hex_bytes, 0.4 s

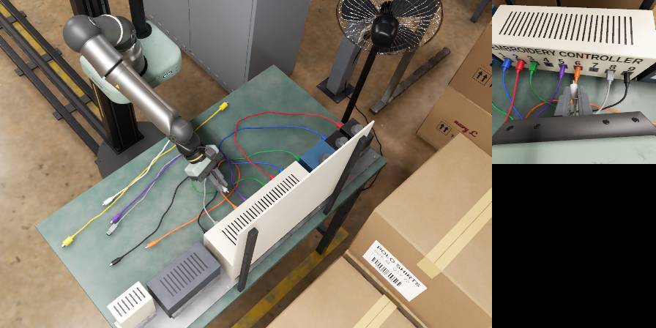R 20 1319 698, 56 74 -38, -56 1 -83, 11. Camera 2336, 6 86 51, 100 -7 0

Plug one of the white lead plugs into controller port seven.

78B9D1AE56678159B9FFF
